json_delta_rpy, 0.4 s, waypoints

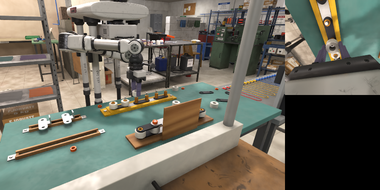R 566 -124 77, 0 0 -100, 100 -9 0, 39. Base. Camera 1245 -577 399, -75 54 -38, 58 81 2

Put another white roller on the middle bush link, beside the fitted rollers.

{"arm": {"position": {"x": -0.4, "y": 0.0, "z": -32.6}, "grip": 0.26}, "base": {"forward": 0.0, "left": 0.1, "turn_left": 0.0}}
